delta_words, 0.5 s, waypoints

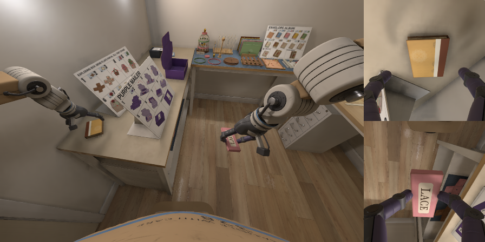R 189 388 242, -14 97 21, -99 -14 0, 39, tips 0 -27 146, 0 29 146. L -484 482 409, -14 94 31, -92 0 -39, 111, tips 0 64 146, 0 -63 147. Base. Head 0 49. Camera 1364, 0 75 66, 100 0 0

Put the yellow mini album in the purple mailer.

R right 0 close 15t500516495i500477493 L left 14 down 66 away 23 open 1t500500500i500500500 B500500500
